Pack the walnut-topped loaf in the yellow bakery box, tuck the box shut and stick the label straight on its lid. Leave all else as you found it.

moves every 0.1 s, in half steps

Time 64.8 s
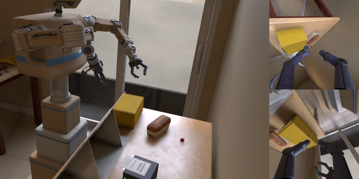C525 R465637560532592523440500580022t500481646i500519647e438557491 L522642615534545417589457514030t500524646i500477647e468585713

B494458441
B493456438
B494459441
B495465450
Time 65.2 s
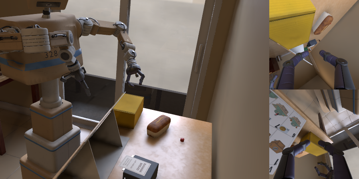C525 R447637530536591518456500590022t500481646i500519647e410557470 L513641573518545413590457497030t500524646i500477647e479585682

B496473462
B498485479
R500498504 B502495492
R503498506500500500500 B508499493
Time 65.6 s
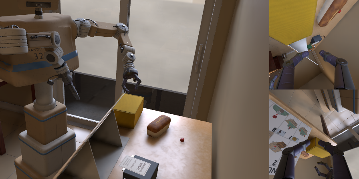C525 R439637520538591515463500593022t500481646i500519647e397557462 L508641558512545412590457490030t500524646i500477647e483585669

B515497487
B523495480
B530493473
B535491468
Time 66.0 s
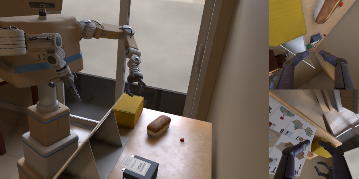C525 R443637510539591513468500595022t500481646i500519647e397558453 L514642544506545411589457485030t500524646i500477647e495585655

B538490465
B540490464
B541489462
B540489463
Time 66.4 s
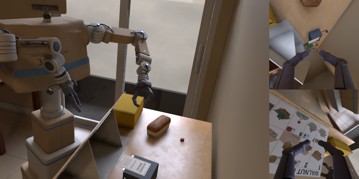C525 R447637489540591509479500598022t500481646i500519647e395558439 L522642515496545411587457475030t500524646i500477647e515585628

B538490465
B534491468
B529493473
B523495479
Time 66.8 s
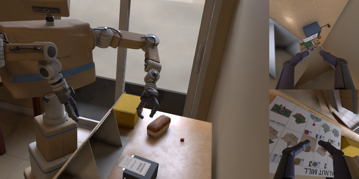C525 R449637470540591505489500599022t500481646i500519647e392557426 L525642489488545412584457467030t500524646i500477647e530585603

B516496486
B508498493
hold
R496498502
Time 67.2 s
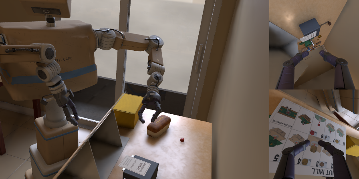C525 R449637466540591503491500600022t500481646i500519647e391557422 L526642482485545412583457464030t500524646i500477647e533585595

hold
hold
hold
hold
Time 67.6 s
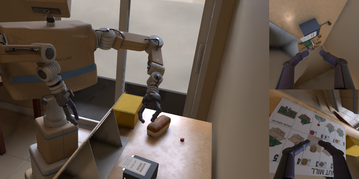C525 R449637466540591503492500600022t500481646i500519647e391558422 L526642482485545412583457464030t500524646i500477647e533585595

hold
L496498500500500498500
L487506491499506492500
L478516482497512486500
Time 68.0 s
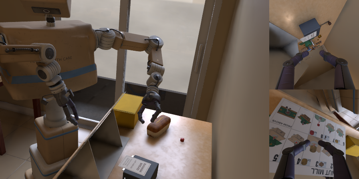C525 R449637466540591503491500600022t500481646i500519647e391558422 L525642481485545412581455463030t500524646i500477647e534586594

L469526471496516478500
L460534461493520470500
L454544454493522464500
L452548452493524464500
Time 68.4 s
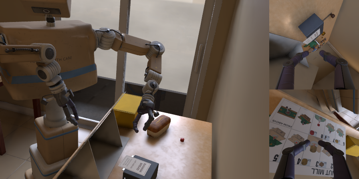C525 R449637466540591503492500600022t500481646i500519647e391558422 L517651473481545413564438455030t500524646i500477647e535592584

L456544460493522468500
L463538469494518472500
L472526480496514480500
L481516486497508488500
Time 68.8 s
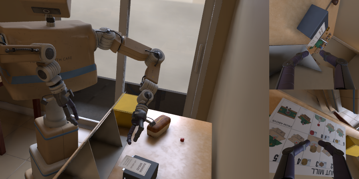C525 R449637466540591503491500600022t500481646i500519647e391558422 L510660466477545414543425450030t500524646i500477647e535599574

L489506493497504494500
hold
hold
hold
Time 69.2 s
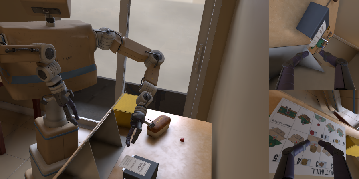C525 R449637466540591503491500600022t500481646i500519647e391558422 L509661465477545414540423450030t500524646i500477647e534600573

L495516490
L492532481
L490532477
L488526475
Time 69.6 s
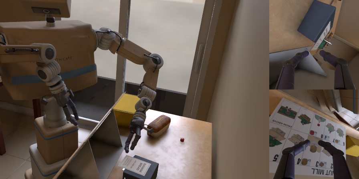C525 R449637466540591503492500600022t500481646i500519647e391558422 L507667460477544414540424450030t500524646i500477647e533604569

L488518475
L488510473
L488506473
L490504477e495504470
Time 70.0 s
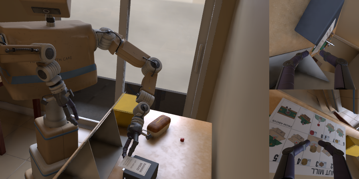C525 R449637466540591503491500600022t500481646i500519647e391558422 L505670455477544414540424450030t500524646i500477647e531608562

L493500487
hold
hold
L498498502t500495500i500505500
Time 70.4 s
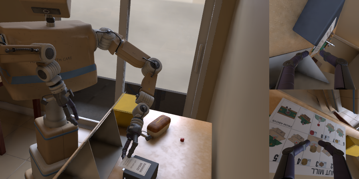C525 R449637466540591503491500600022t500481646i500519647e391558422 L505671453477545413540424450030t500523646i500477647e531608560

hold
Lt500495500i500505500
Lt500495500i500505500
Lt500495500i500505500
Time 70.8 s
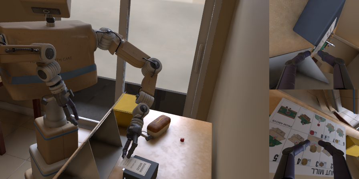C525 R449637466540591503491500600022t500481646i500519647e391558422 L505671453477545414540424450017t500517646i500483647e531608560

Lt500495500i500505500
Lt500495500i500505500
Lt500495500i500505500
Lt500495500i500505500
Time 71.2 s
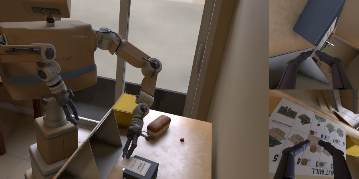C525 R449637466540591503491500600022t500481646i500519647e391558422 L505671453477545414540424450005t500511646i500489647e531608560

Lt500495500i500505500
L498492500t500499500i500506500
L502472498t500497498i500504498
L508452495t500494496i500509495
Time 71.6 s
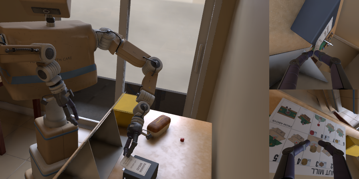C525 R449637466540591503491500600022t500481646i500519647e391558422 L506667453477544413540423450000t500508646i500493647e531607561

L511438493t500490495i500512493
L512432495
L514432497500504500500t500493498i500509496
L514432499500508498500t500497499i500504498
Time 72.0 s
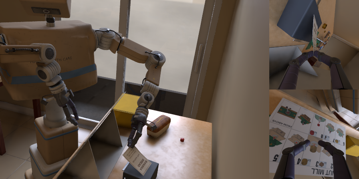C525 R449637466540591503491500600022t500481646i500519647e391558422 L509653452476544414539423449000t500506645i500494645e535599563

L516432501500516496500t500498499i500503499
L520434504499524494500t500498499
L523442506497530494500
L525452510495534492500i500505498
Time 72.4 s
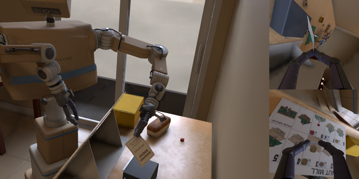C525 R449637466540591503491500600022t500481646i500519647e391558422 L514640453462545419526421444000t500507645i500493646e537590564

L527464512495534492500i500504498
L531476513493534493500
L533486515493532495500
L533490515493528495500
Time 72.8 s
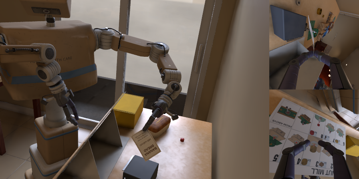C525 R449637466540591503491500600022t500481646i500519647e391558422 L522636456445543428508418444000t500507645i500493646e538585560

L523492512496522496500
L515494509498516496500
L507496505498508498500
hold
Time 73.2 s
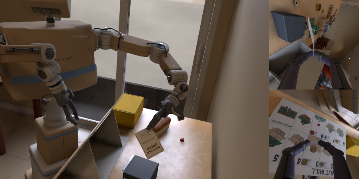C525 R449637466540591503491500600022t500481646i500519647e391558422 L525636458439543433501416446000t500507645i500493646e537583555

hold
hold
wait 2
L494498501
hold
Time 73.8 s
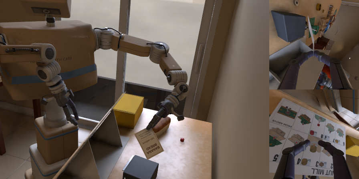C525 R449637466540591503491500600022t500481646i500519647e391558422 L525636458439543433502416445000t500507645i500493646e537584555

hold
hold
B497501504
B486502514
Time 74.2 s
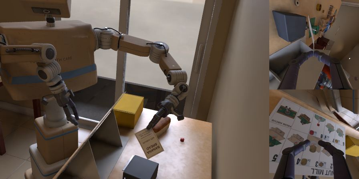C525 R449638467540591504491500600022t500481646i500519647e392558423 L525636459440543432502416445000t500507645i500493646e537584556

B472504528
B459506542
L493492511 B449507552
B444507556
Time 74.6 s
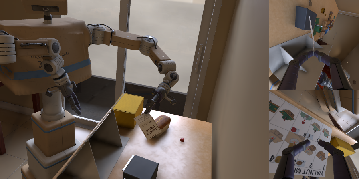C525 R447637491540591509477500597022t500481646i500519647e396557436 L523636494450542425509416447000t500507645i500493646e524583587

B443508557
B448507553
B457506544
B469505532
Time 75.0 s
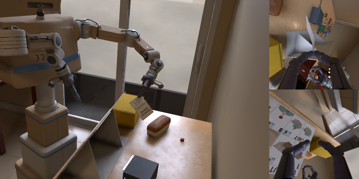C525 R441637515538591515463500593022t500481646i500519647e399558454 L516636529461542418517416448000t500507645i500493646e502584622

B483503518
B495503509
B502510516
B504520533
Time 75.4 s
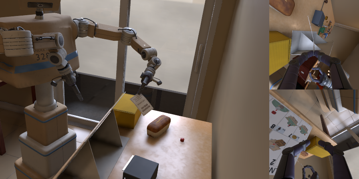C525 R444638520537591518458499591022t500481646i500519647e403558460 L518636539466543416520416449000t500507645i500493646e497584633

B505529548
B505536558
B505539563
B505537560
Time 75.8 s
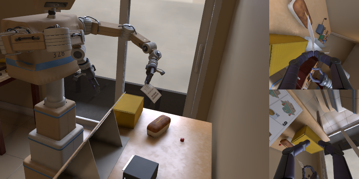C525 R461637547533591523443500582022t500481646i500519647e430557477 L531636578481542411529416454000t500507645i500493646e493584664

B505533554
B504526542
B502515524
hold
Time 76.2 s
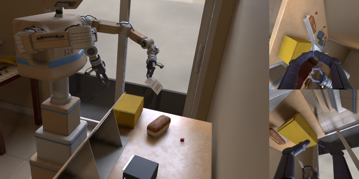C525 R469637562530591526434500575022t500481646i500519647e448558492 L535636601491542410534416457000t500507645i500493646e488584685

hold
hold
hold
R501498506
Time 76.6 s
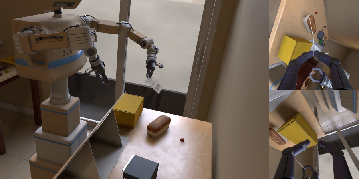C525 R469638561531591527434500575022t500481646i500519647e448558492 L535636600491543410533416457000t500507645i500493646e488584685

hold
hold
hold
hold
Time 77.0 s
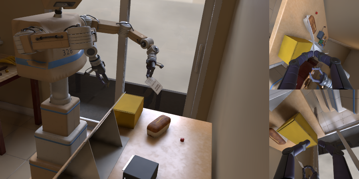C525 R469637561531591527434500575022t500481646i500519647e448558492 L535636600491543410533416457000t500507645i500493646e488584685

hold
L476498484496496504500
L453502466493492509500
L433502452491488511500
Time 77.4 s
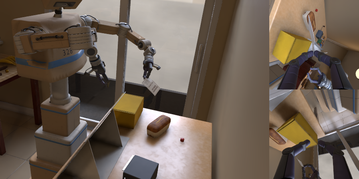C525 R469638561531591527434500575022t500481646i500519647e448558492 L529637595493539408539416461000t500507645i500493646e486586688

L425502442489486511500
L418504439487484513500t500497499i500505498
L418504439487484515500t500496498i500506497
L420504441487486515500t500495498i500508497
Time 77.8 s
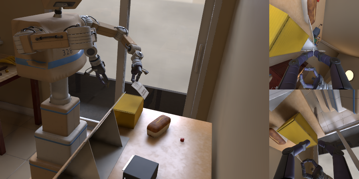C525 R469637561531591527434500575022t500481646i500519647e448558492 L512638581500530405552418474000t500506645i500493646e481594693

L422504441487486513500t500496498i500506497
L433504450489488511500t500497499i500505498
L448502462491490509500t500498499i500504498
L470500479
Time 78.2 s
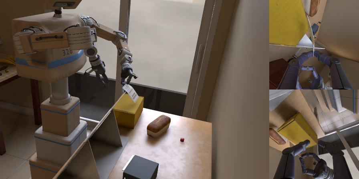C525 R469637561531591527434500575022t500481646i500519647e448558492 L499639572506524403560421484000t500507645i500493646e479603691

hold
hold
hold
hold
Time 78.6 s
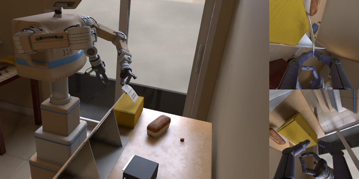C525 R469638561531591527434500575022t500481646i500519647e448558492 L499639572506523403560421485000t500507645i500493646e479603691

R511502493500490500500 L496516500490496503500
R529506489500478498500 L496536502484492505500
R545512484500470498500 L494548503489494507500t500497499i500505498
R557514481500462498500 L492552503497496508500i500504499e491528487
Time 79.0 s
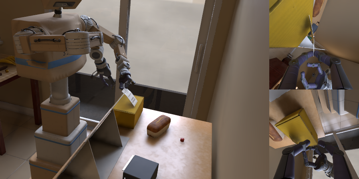C525 R477640559526591531422501562022t500481646i500519647e447562488 L498648572509516402564423493000t500507645i500493646e476610690

R563516480502460498500 L492548501501498512500t500498499e497518486
R563516480502458498500 L492542501504500518500
R563514480500456496500 L494530501508500527500
R563516480500456496500 L494520501511500535500
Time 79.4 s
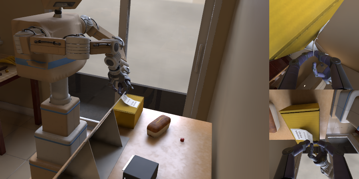C525 R491644555515591539406501534022t500481646i500519647e447566486 L497656572506521402576436490000t500507645i500493646e475613688

R563516482500458496500 L496512500511500537500
R561518485500460496500 L498510500511500535500
R556526493500468496500 L498508500508500525500
R547538504500478498500 L498504500506500518500
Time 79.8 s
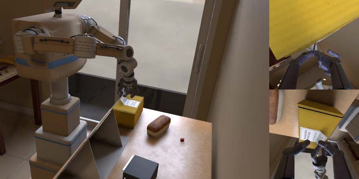C525 R504650553505591542400502507022t500481646i500519647e452568497 L497659573500528404589456487000t500507645i500493646e477611686

R531546515500490498500
R520546522 L496498500
R509538515500500498500
R503526506
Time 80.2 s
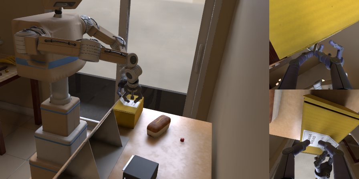C525 R509659557503591542400502504022t500481646i500519647e455575509 L497659573499529404590458486000t500507645i500493646e477611686

R498518500
R496516498
R496510498
Lt500495499i500506497
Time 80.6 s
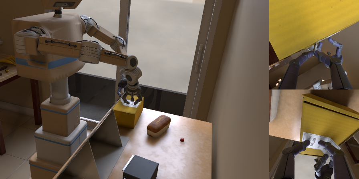C525 R509662557504591542400502504022t500481646i500520646e455577510 L497660573499529404590458487000t500507645i500493646e477611686

Lt500494498i500507496
Lt500493497i500509495
Ri500499500 Lt500495498i500507497
Ri500499501 Lt500499499i500503499
Lt500502500i500499500
Lt500504500i500497500
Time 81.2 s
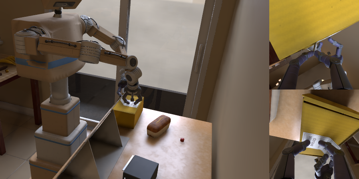C525 R509662557504591542400502504022t500481646i500520646e455578510 L497660573499529404590458487000t500508646i500493646e477611686

Rt500499501 Lt500505500i500494500
Lt500513500i500485500
Li500483500
Ri500498501 Li500483500
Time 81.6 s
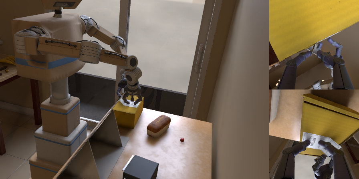C525 R509662557504591542400502504022t500481646i500520647e455577510 L497660573500529404590458487018t500519646i500485646e477611686

Li500486500
Rt500498500 Li500488501
Ri500498500 Li500489501
Li500492502
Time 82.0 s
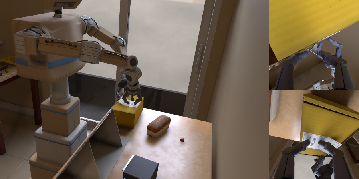C525 R509662557504591542400502504022t500481646i500519647e455577510 L497659573499529404590458486032t500522646i500473646e477611686

L496496500i500503501
L496496500i500507500
Rt500498501 L494498499i500508500
L494498499
